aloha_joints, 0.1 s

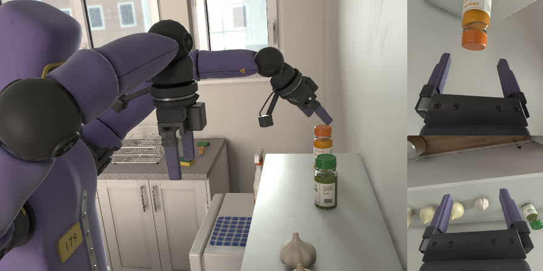R joints 136 11 -96 84 -46 98 -107, 277 22 1584, 0 0 -100, 0 100 0, 68. L joints -42 138 29 60 -71 54 -144, 489 398 1543, 56 32 -77, -50 87 0, 68. Torso joints 763. Camera 457 -526 1809, -24 92 -31, 97 22 -9
[-0.728, 2.413, 0.499, 1.041, -1.241, 0.947, -2.519, 1.00, 2.370, 0.192, -1.680, 1.459, -0.799, 1.708, -1.864, 1.00, 0.763]

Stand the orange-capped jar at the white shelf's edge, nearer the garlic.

[-0.766, 2.421, 0.517, 0.997, -1.212, 0.965, -2.552, 1.00, 2.370, 0.190, -1.681, 1.457, -0.799, 1.708, -1.864, 1.00, 0.763]
